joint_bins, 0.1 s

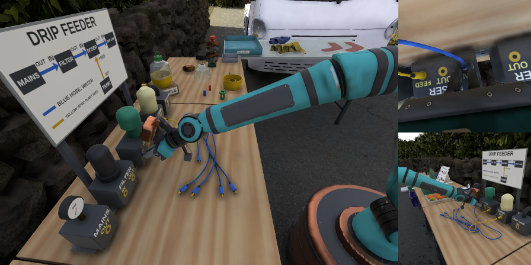R joints 11 19 99 29 9 -32, 971 -166 832, 80 -9 -59, 11 99 0, 13. Camera 760 292 1308, 3 -77 -64, -100 -1 -4

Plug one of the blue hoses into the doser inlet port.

128 128 128 128 128 128 69
